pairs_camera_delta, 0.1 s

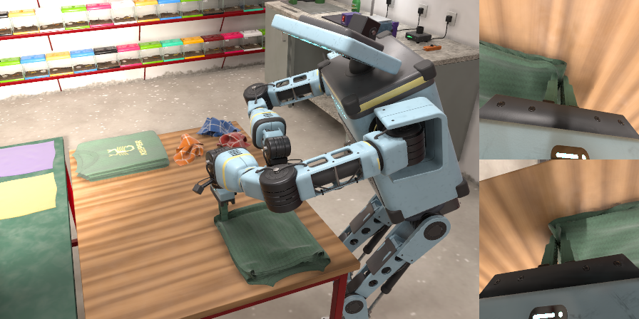R 125 146 1520, 2 89 46, 36 42 -84, 8. L -52 184 1458, 4 89 46, -35 -42 84, 8. Base. Camera 1693, -2 -86 -50

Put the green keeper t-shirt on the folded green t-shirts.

R: position x=+1 y=+4 z=+1 rotation rx=+0.3 ry=+0.1 rz=-0.1 grip=-1 | L: position x=+0 y=+4 z=-1 rotation rx=-0.1 ry=+0.0 rz=-0.1 grip=-2 | base forward=+0 left=+0 turn_left=+0.0
